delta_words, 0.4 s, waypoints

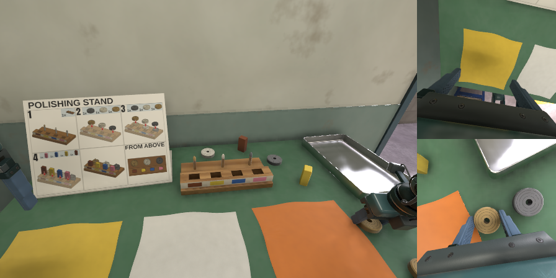R 430 451 323, 3 94 33, 100 -1 -7, 55. L -365 258 214, 0 100 -1, 99 0 11, 110. Base. Head -6 31. Camera 468, 0 52 85, 100 0 0

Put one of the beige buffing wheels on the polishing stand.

R left 15 up 57 away 6 tipaway 0 close 6 L right 0 B500500500 E500501
